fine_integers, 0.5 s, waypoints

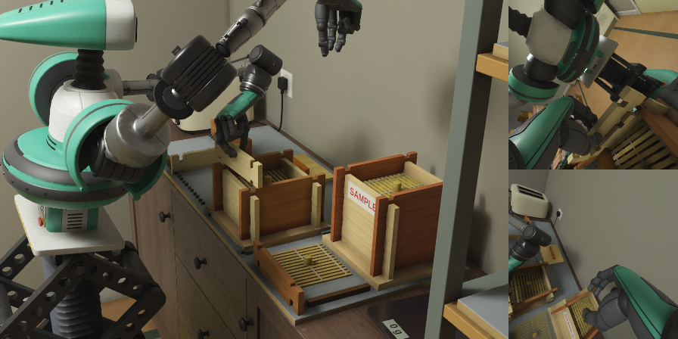R 497 -247 496, 0 1 -100, 82 57 0, 31, tips 15 24 124, 24 70 125, 6 69 125, -10 40 66, -21 39 59. L 371 -59 221, 2 -34 -94, 100 -2 2, 7, tips 15 -35 124, 22 -58 126, 5 -57 126, -10 -40 66, -22 -39 60. Base. Camera -234 -1419 842, 39 82 -41, 90 -43 0
49697,-24738,49565,-14499,-27801,-81,3081,1498,2381,12431,2362,6999,12549,594,6927,12534,-1014,3992,6603,-2102,3899,5926,37085,-5934,22109,20470,20001,-3341,734,1538,-3485,12425,2242,-5779,12627,527,-5660,12563,-984,-3988,6584,-2155,-3913,5959,0,0,0

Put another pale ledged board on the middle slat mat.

49714,-24771,49548,-14499,-27797,-86,3116,1509,2369,12432,2359,7005,12547,592,6945,12540,-1026,4006,6547,-2065,3899,5922,36933,-6013,21539,21107,19429,-3295,0,1684,-4742,12012,2197,-5099,12398,544,-5042,12296,-991,-3997,6544,-2134,-3913,5961,-7,4,-1
